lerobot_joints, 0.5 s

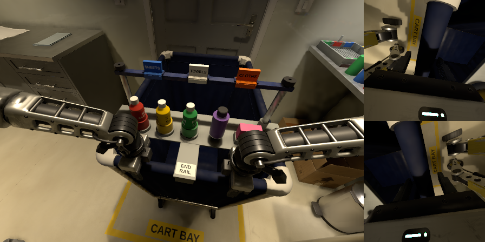R joints 80 43 -113 127 -116 71 7, 303 -143 3, 2 0 -100, -99 13 -2, 66. L joints 86 43 -118 120 -110 64 -15, 339 150 3, 3 -3 -100, 99 -13 3, 66. Torso joints 456. Base. Head 3 47. Camera 119 4 478, 68 4 -73, 5 -100 0
{"right_j1.pos": 80.4, "right_j2.pos": 43.2, "right_j3.pos": -113.2, "right_j4.pos": 126.6, "right_j5.pos": -115.9, "right_j6.pos": 71.1, "right_j7.pos": 7.0, "right_grip.pos": 60, "left_j1.pos": 86.3, "left_j2.pos": 42.6, "left_j3.pos": -117.6, "left_j4.pos": 120.2, "left_j5.pos": -110.0, "left_j6.pos": 64.3, "left_j7.pos": -14.6, "left_grip.pos": 60, "t1.pos": 455.5, "forward.pos": 0.0, "left.pos": 0.0, "turn_left.pos": 0.0, "pan.pos": 3.0, "tilt.pos": 47.0}

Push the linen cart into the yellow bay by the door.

{"right_j1.pos": 82.4, "right_j2.pos": 44.1, "right_j3.pos": -111.9, "right_j4.pos": 128.0, "right_j5.pos": -112.9, "right_j6.pos": 72.4, "right_j7.pos": 5.3, "right_grip.pos": 60, "left_j1.pos": 88.2, "left_j2.pos": 43.5, "left_j3.pos": -116.3, "left_j4.pos": 121.9, "left_j5.pos": -107.9, "left_j6.pos": 65.9, "left_j7.pos": -14.3, "left_grip.pos": 60, "t1.pos": 455.4, "forward.pos": 0.0, "left.pos": -0.1, "turn_left.pos": 0.0, "pan.pos": 3.0, "tilt.pos": 47.0}
